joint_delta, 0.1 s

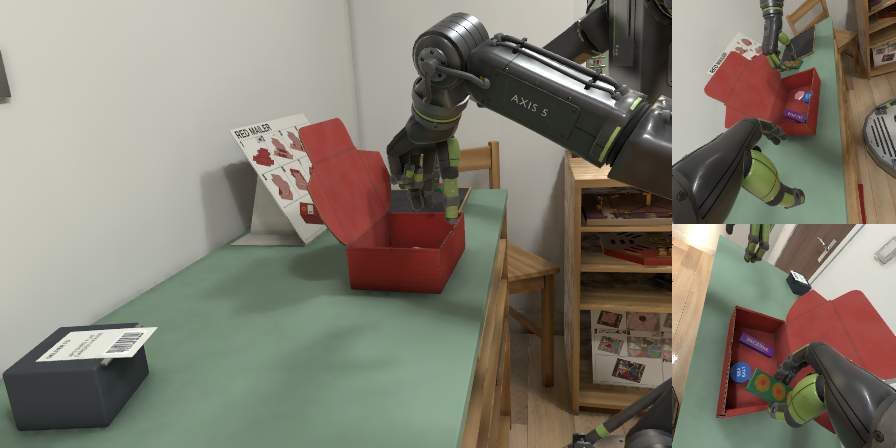R joints 56 34 -66 113 54 -68 18, 437 -28 923, -1 -1 -100, 60 80 -1, 29, tips 15 16 124, 24 59 126, 6 60 125, -10 42 56, -22 42 51. L joints 8 51 6 117 82 -89 -34, 379 296 953, -1 0 -100, -50 87 0, 77, tips 14 -1 124, 24 -93 126, 7 -93 125, -10 -41 66, -21 -39 60. Torso joints 453. Base. Camera 293 1042 1132, 28 -93 -25, -96 -27 -10

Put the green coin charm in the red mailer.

R506430478421503528441485t502518497i499492497m499494497r500499501l501499500 L499500501500501500500499t501501500i500500500r500500499l500500500
